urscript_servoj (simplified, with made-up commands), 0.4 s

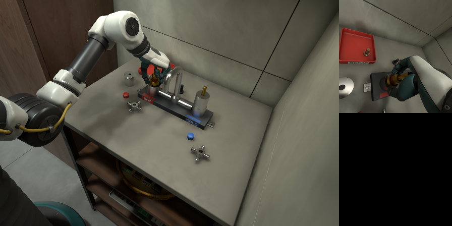R joints 38 -2 80 -25 -87 37, 602 -283 77, 0 1 -100, 74 -67 0, 35, tips 15 22 124, 24 72 125, 7 72 125, -10 41 64, -22 40 57. Torso joints 353. Base. Camera 73 -540 500, 68 23 -70, 43 -90 11
servoj([0.6624, -0.0338, 1.4024, -0.4405, -1.5226, 0.6527])
rq_move(161)
set_thumb([0.015, 0.022, 0.124])
set_index([0.024, 0.072, 0.125])
set_middle([0.007, 0.072, 0.125])
set_ring([-0.010, 0.041, 0.064])
set_little([-0.022, 0.040, 0.057])
set_torso([0.353])
set_base([0.000, 0.000, 0.0000])

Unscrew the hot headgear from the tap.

servoj([0.7475, -0.0852, 1.2122, -0.6498, -1.6170, 1.0298])
rq_move(187)
set_thumb([0.015, 0.025, 0.124])
set_index([0.024, 0.066, 0.125])
set_middle([0.007, 0.068, 0.125])
set_ring([-0.010, 0.041, 0.065])
set_little([-0.021, 0.039, 0.059])
set_base([0.000, 0.000, 0.0001])
